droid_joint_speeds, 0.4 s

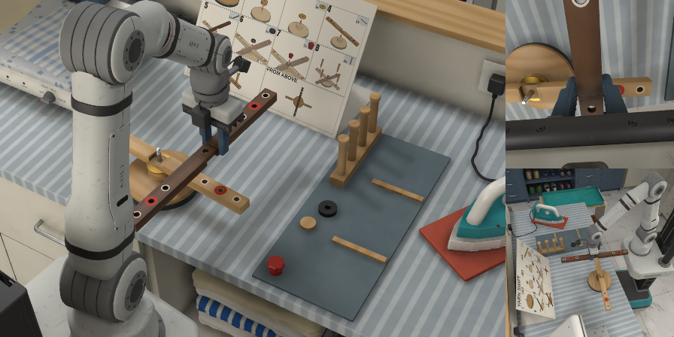R joints -15 10 122 0 47 13, 454 106 141, 1 0 -100, 5 -100 0, 30. Torso joints 510. Camera -427 -718 1261, 55 45 -70, 62 -78 -2

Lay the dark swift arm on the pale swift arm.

[-0.51, 0.15, -0.12, -0.02, -0.02, 0.58, 1.00, 0.000]
